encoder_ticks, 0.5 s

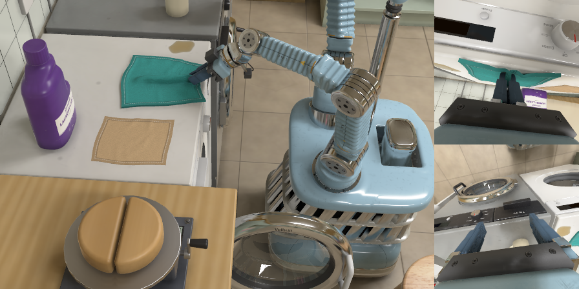R joints -79 -12 -46 80 -35 103 21, 388 -283 943, 26 0 -97, 0 100 0, 94. L joints -27 0 7 108 -55 46 53, 521 111 871, 77 -2 -64, 3 100 0, 8. Torso joints 244. Camera 354 1436 2011, 5 -68 -73, -100 -8 0
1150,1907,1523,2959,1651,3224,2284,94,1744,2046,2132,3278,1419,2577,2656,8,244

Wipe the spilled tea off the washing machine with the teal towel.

1150,1908,1522,2958,1652,3224,2284,94,1695,2138,2171,3217,1378,2636,2751,4,243
